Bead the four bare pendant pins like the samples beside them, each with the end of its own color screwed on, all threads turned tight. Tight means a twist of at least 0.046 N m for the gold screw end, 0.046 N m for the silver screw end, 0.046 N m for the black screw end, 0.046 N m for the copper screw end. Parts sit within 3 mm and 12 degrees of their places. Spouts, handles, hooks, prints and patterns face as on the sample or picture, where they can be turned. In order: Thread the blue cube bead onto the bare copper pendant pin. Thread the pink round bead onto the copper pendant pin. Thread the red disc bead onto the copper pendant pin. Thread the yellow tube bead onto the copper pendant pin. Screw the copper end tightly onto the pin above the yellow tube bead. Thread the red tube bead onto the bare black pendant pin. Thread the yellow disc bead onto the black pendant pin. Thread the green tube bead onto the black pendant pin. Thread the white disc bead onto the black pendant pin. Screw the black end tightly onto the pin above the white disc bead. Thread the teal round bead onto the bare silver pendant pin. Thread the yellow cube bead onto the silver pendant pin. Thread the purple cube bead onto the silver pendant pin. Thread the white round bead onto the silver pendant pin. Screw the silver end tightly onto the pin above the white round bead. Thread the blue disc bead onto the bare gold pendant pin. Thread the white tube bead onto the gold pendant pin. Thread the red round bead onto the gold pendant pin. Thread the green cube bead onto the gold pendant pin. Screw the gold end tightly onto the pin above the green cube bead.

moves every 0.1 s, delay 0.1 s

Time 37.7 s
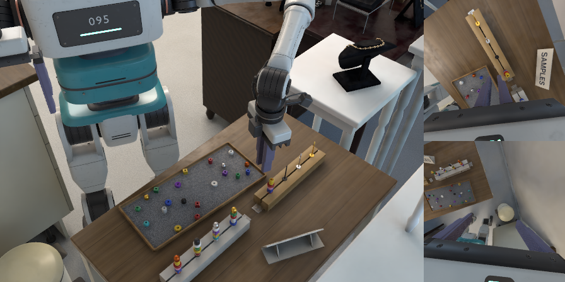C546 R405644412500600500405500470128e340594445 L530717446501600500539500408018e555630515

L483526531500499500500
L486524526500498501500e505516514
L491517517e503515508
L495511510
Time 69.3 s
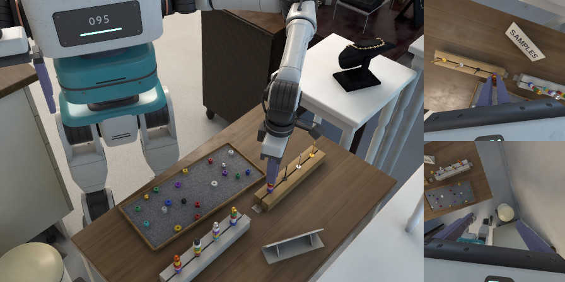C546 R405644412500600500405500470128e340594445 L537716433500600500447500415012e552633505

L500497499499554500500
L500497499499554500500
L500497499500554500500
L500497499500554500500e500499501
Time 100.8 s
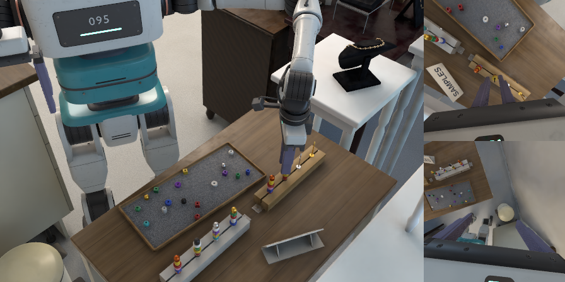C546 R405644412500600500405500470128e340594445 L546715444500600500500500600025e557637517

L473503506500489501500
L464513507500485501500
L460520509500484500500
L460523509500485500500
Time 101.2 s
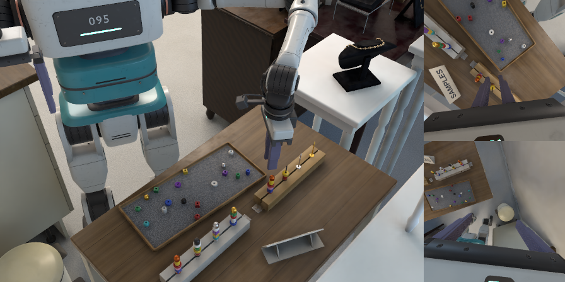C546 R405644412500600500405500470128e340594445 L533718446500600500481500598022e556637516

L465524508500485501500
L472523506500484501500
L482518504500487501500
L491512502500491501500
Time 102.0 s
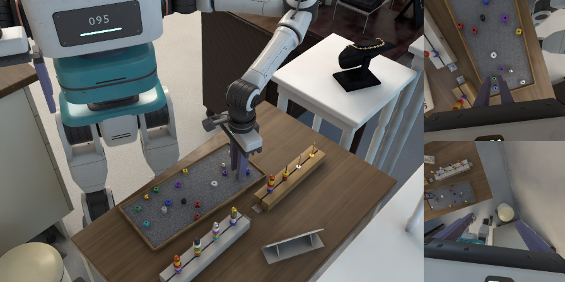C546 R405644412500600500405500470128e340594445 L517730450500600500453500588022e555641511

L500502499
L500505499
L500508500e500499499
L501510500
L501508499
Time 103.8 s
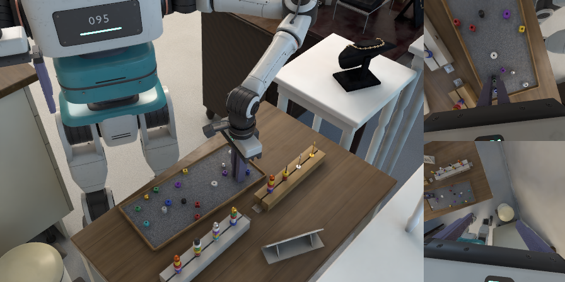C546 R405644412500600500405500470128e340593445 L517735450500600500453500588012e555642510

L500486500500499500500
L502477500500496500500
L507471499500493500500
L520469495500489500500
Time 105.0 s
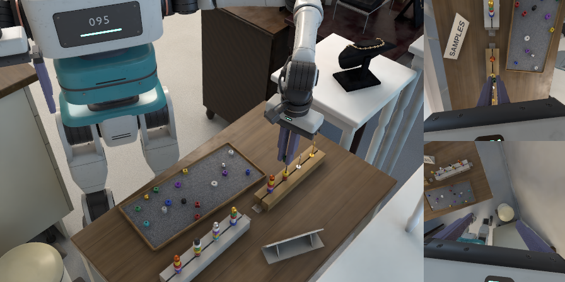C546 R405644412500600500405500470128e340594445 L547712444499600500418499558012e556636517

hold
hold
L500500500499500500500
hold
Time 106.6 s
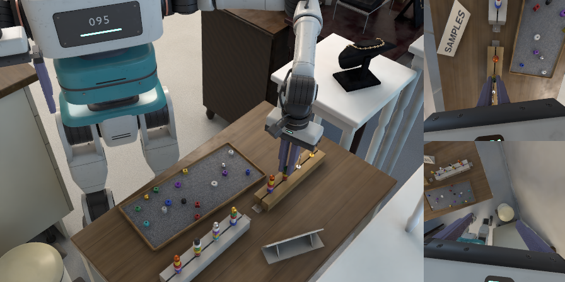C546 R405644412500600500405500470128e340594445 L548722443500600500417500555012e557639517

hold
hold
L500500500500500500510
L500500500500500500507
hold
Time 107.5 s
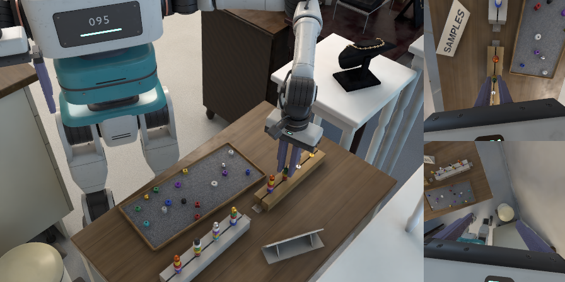C546 R405644412500600500405500470128e340594445 L548722444500600500417500555019e557639517

L499481500
L495478500500499500500
L484483500500496500500
L473493501501492500509
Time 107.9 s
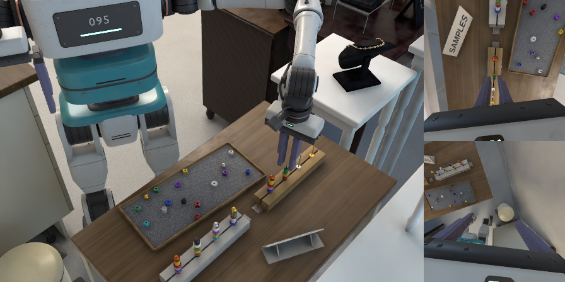C546 R405644412500600500405500470128e340594445 L546713443500600499416500554019e557636518

L463503500501487500500e497496489
L457511500500484500500e496496486
L455516500500483500500
L455519501500482501500
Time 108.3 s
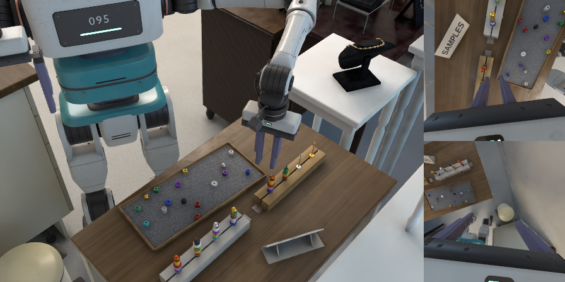C546 R405644412500600500405500470128e340593445 L529716444501600500407501536028e555635511

L456520501500482501500
L458521500500482500500
L462520500500482500500
L468518500499483501500
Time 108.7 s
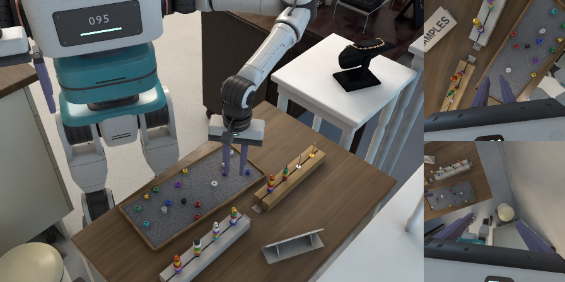C546 R405644412500600500405500470128e340593445 L510725444501600500400501509028e551638501

L478514500499486501500e492503485
L487509501500490501500
L495504500500494500500
L499502500500498500500
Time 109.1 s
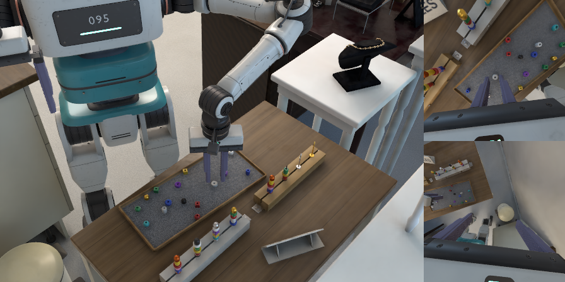C546 R405644412500600500405500470128e340593445 L501730444500600500401500490028e549639497

hold
hold
L500502500
L501504500
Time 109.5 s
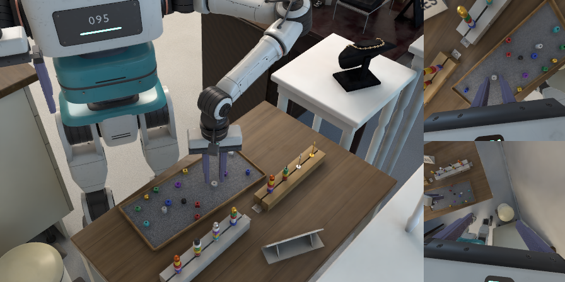C546 R405644412500600500405500470128e340593445 L501731444500600500401500489028e549639497

L501508500
L500511500
L499510500
L500506499
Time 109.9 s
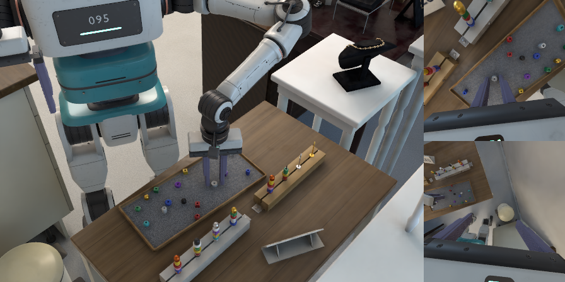C546 R405644412500600500405500470128e340593445 L501734444500600500401500489028e548641496

L500503500
L500501500
hold
L500500500500500500484
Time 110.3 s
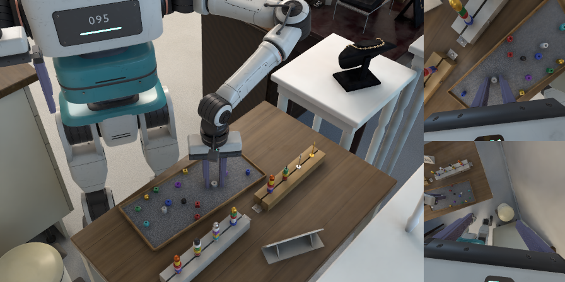C546 R405644412500600500405500470128e340593445 L501736444500600500401500489028e548642496

hold
hold
hold
hold
hold
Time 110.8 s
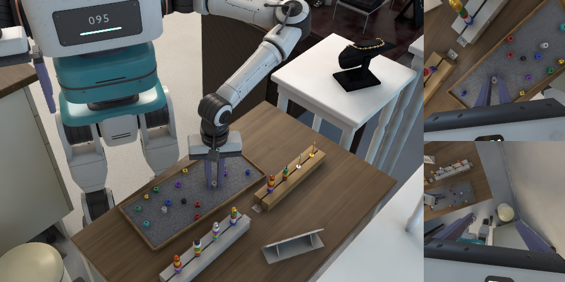C546 R405644412500600500405500470128e340593445 L501736444500600500401500489017e548642496

L500500500500500500494
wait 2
L500494500
L501487500500499500500
L506484500500496500500
L513483500500492500500
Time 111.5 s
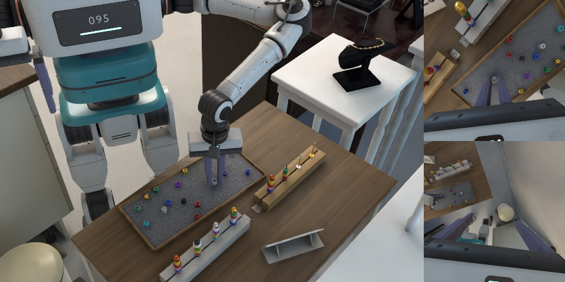C546 R405644412500600500405500470128e340593445 L502731444500600500401500487017e549640497

L526479500500488500500
L538476500500484500500
L545475499500483500500
L548476499501483500500
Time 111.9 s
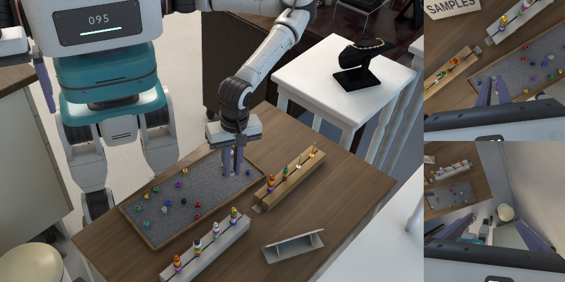C546 R405644412500600500405500470128e340593445 L518721443500600499406499465017e554637508

L549479500501483500500e506492521
L550481499500483499500
L548486500500484499500
L542492500500484499500
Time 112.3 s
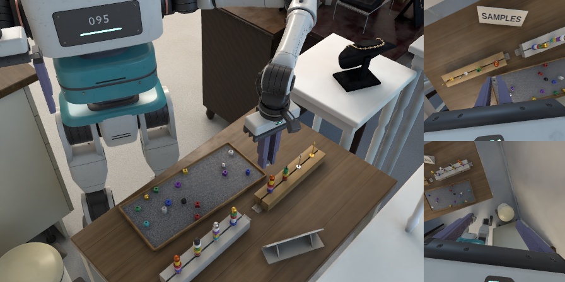C546 R405644412500600500405500470128e340594445 L539712444499600500419499442017e556635516

L529501499500486499500
L515507499500490499500
L506506500500495499500
hold
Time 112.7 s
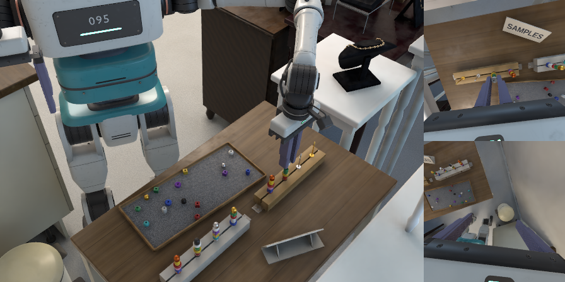C546 R405644412500600500405500470128e340594445 L548714443500600500429500430017e557636517

hold
hold
L500501500
L500503500
L500505500
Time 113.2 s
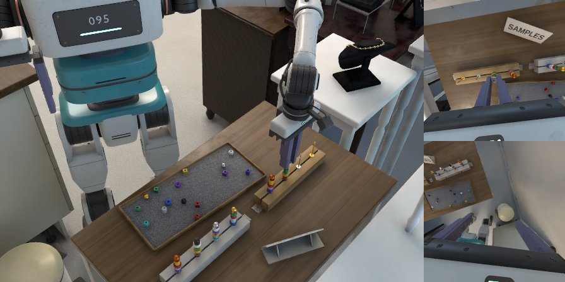C546 R405644412500600500405500470128e340594445 L548714443500600500429500430017e557636517

L500506500
L500507500
L500507500
L500505500
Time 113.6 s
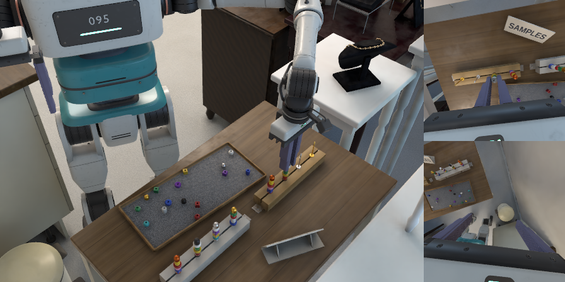C546 R405644412500600500405500470128e340594445 L548717444500600500429500430017e557637517

L500504500
hold
hold
hold
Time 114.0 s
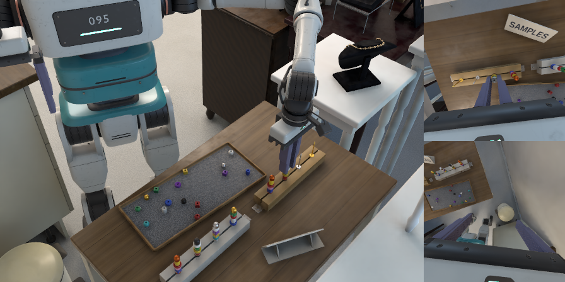C546 R405644412500600500405500470128e340594445 L548718444500600500429500430017e557637517

L500500500500500500510
L500500500500500500509
hold
hold
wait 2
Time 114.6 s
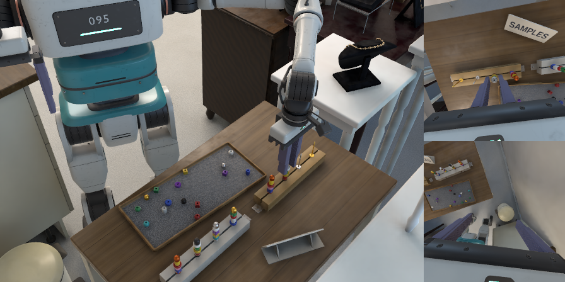C546 R405644412500600500405500470128e340594445 L548718443500600500429500430026e557637517

L500497500
L499492500
L494485499
L486480497
L473484494500498500500
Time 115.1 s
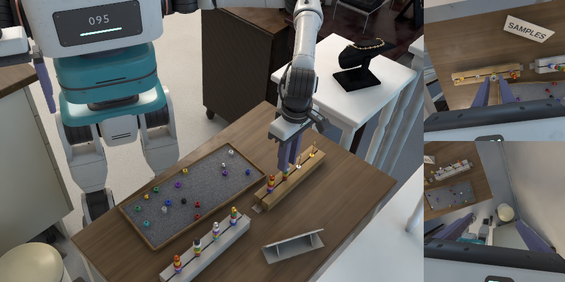C546 R405644412500600500405500470128e340594445 L546714443500600499429500430026e556636517

L461493491500494500500e494491483
L454501490500490500496
L453507490500486501500
L453511490500484501500
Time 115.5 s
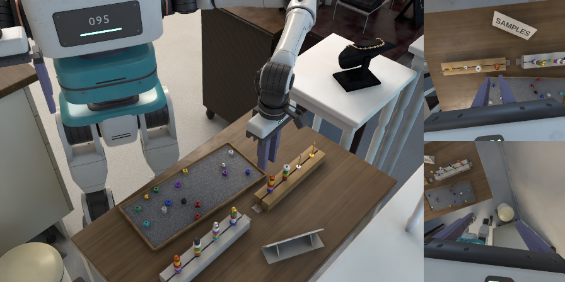C546 R405644412500600500405500470128e340594445 L528711439501600499437500422026e553633508

L453514491500483500500
L454516490500483500500
L455517490500483501500e482501468
L455518491500483501500
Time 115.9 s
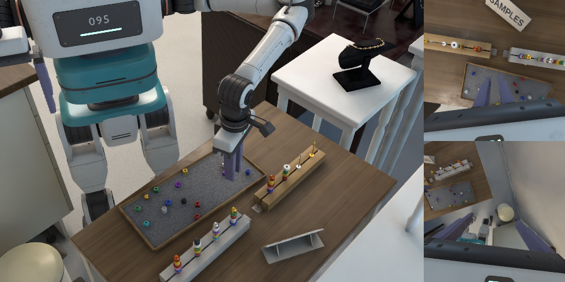C546 R405644412500600500405500470128e340594445 L508718435501600500459500409022e547634494

L455519491500483501500
L458519491500484500500
L463518492499484500500
L471515494499485501500
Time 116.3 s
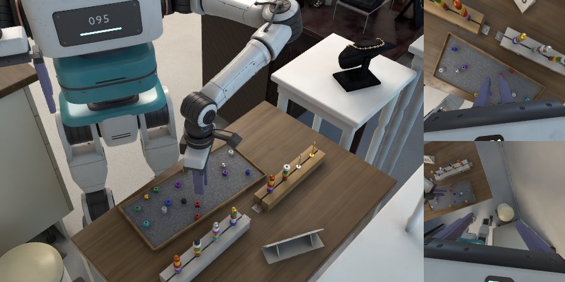C546 R405644412500600500405500470128e340593445 L488726431501600500484501401022e537637481

L482511496500488501500
L491506498500492500500
hold
hold
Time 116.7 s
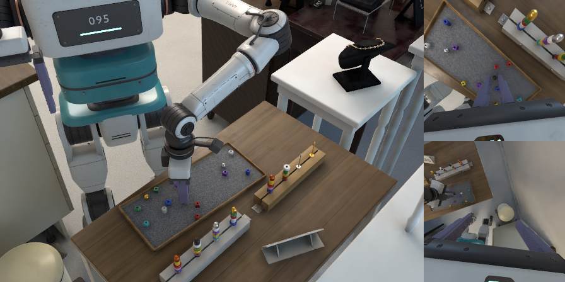C546 R405644412500600500405500470128e340593445 L481730429501600500500500400022e533639477

hold
hold
L500502499
L500505499
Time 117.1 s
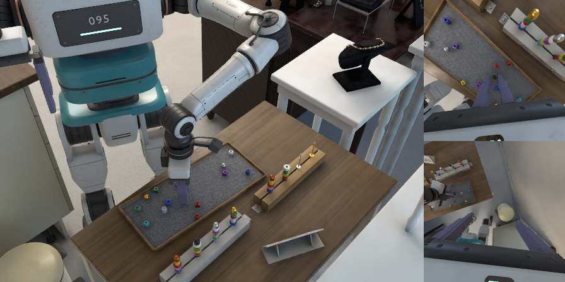C546 R405644412500600500405500470128e340593445 L481730429500600500500500400022e533639477

L500508500
L500510501
L500510500
L500507500
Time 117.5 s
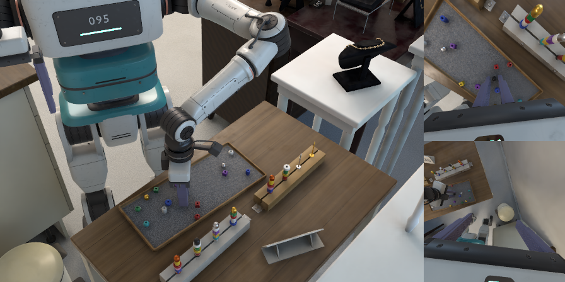C546 R405644412500600500405500470128e340593445 L481734429500600500500500400022e533641477

L500503500
hold
L500500500500500500486
hold
hold
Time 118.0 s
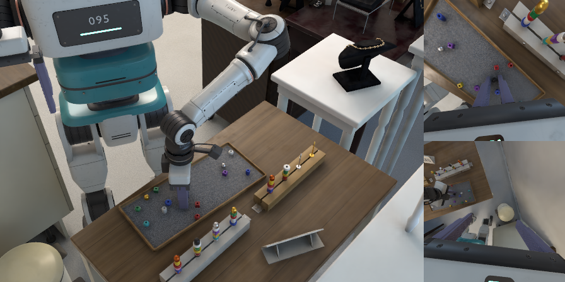C546 R405644412500600500405500470128e340593445 L481736429500600500500500400022e533642477

hold
hold
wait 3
L500494500
L501486500500499500500
